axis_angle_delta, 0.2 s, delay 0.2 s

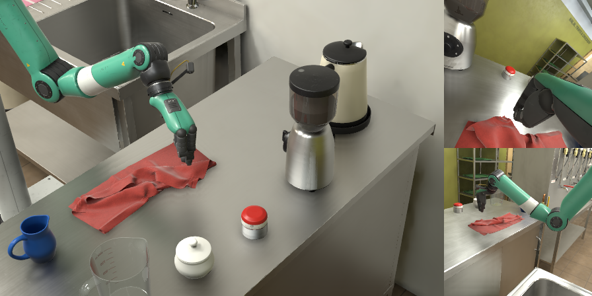R 747 98 989, 13 -6 -99, 91 -40 14, 0, tips 20 50 153, 25 65 155, 9 56 78. Camera 1729 -768 2027, -55 56 -61, 73 68 -4

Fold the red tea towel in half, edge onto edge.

position: 0.1 0.5 -2.3; rotation: 0.38 0.92 0.12 11.6; gripper: 2.1; thumb: 0.1 -2.1 0.0; index: -0.3 2.5 0.0; middle: 0.0 -0.4 1.3
